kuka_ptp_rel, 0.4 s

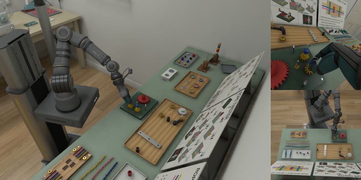R joints -111 46 -94 135 13 29 97, 421 54 61, 41 12 -91, 26 -96 0, 4, tips 13 27 104, 14 50 105, 6 37 53. Torso joints 427. Base. Camera 629 -724 826, -17 74 -65, 97 23 0

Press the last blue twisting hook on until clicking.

PTP_REL {A1 1.32, A2 0.34, A3 2.11, A4 0.33, A5 0.67, A6 -1.35, A7 0.52}
GRIP(0.0)
SET_thumb({thumb_x 0.6, thumb_y 7.0, thumb_z -4.5})
SET_index({index_x 1.4, index_y -6.9, index_z -5.1})
SET_middle({middle_x 0.1, middle_y 1.0, middle_z -0.6})
